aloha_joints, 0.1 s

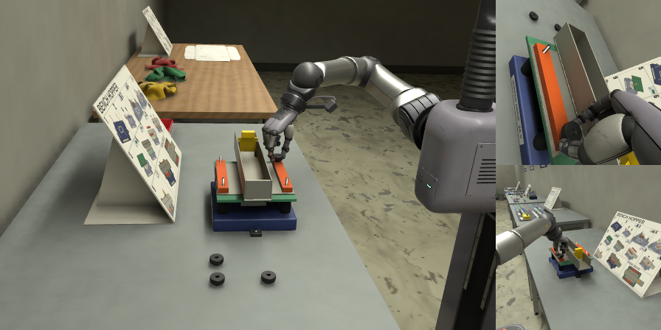R joints 153 79 40 131 -83 -59 16, 410 -174 109, -2 -1 -100, 84 55 -2, 10, tips 13 24 104, 12 56 105, 6 37 55, -8 34 50. Torso joints 635. Base. Camera 617 876 522, -12 -92 -38, -99 11 4
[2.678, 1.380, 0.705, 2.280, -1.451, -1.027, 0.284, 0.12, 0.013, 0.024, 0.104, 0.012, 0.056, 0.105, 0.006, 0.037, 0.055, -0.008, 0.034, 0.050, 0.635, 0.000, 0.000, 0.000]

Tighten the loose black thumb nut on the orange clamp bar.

[2.624, 1.245, 0.785, 2.406, -1.783, -1.238, 1.178, 0.00, 0.016, 0.034, 0.101, 0.014, 0.043, 0.101, 0.006, 0.037, 0.054, -0.008, 0.035, 0.048, 0.635, 0.000, 0.000, 0.000]
